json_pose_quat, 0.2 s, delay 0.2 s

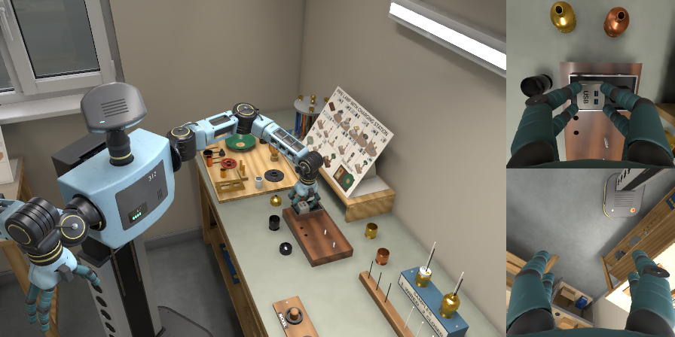R 271 -389 425, 0 0 -100, 0 100 0, 112, tips 19 -66 131, 19 66 131, -19 66 131, -19 -66 131. L 417 496 95, -12 12 -99, 63 78 1, 24, tips 18 20 129, 19 -20 129, -19 -26 131, -19 26 131. Base. Camera 895 -659 1175, -42 69 -59, 85 52 0
{"right": {"position": [0.271, -0.389, 0.425], "rotation": [0.001, 0.000, -1.000, 0.000], "gripper": 0.112, "thumb": [0.019, -0.066, 0.131], "index": [0.019, 0.066, 0.131], "middle": [-0.019, 0.066, 0.131], "ring": [-0.019, -0.066, 0.131]}, "left": {"position": [0.417, 0.496, 0.095], "rotation": [0.076, -0.333, -0.939, -0.035], "gripper": 0.024, "thumb": [0.018, 0.020, 0.129], "index": [0.019, -0.020, 0.129], "middle": [-0.019, -0.026, 0.131], "ring": [-0.019, 0.026, 0.131]}, "base": [0.000, 0.000, 0.000]}

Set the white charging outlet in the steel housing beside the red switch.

{"left": {"position": [0.417, 0.496, 0.096], "gripper": 0.022, "thumb": [0.018, 0.021, 0.129], "index": [0.019, -0.021, 0.129], "middle": [-0.019, -0.027, 0.131], "ring": [-0.019, 0.027, 0.131]}}
